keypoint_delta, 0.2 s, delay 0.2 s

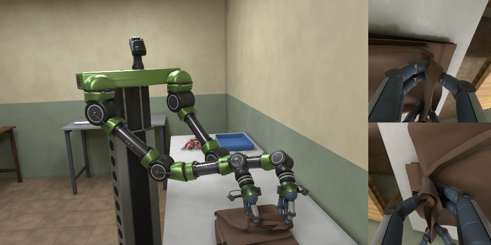R 247 610 934, 14 96 -22, -8 24 97, 0, tips 0 -6 141, 12 9 144, -12 10 145. L 373 610 944, -10 97 -24, 7 -23 -97, 0, tips 0 7 142, 12 -8 145, -12 -9 145. Base. Camera 709, -1 21 98, 100 4 0

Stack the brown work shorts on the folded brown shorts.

R500528472500502504499501505t500518490i500483492m500483491 L500529474501502504500501504t500480489i500517492m500518491 B500500500
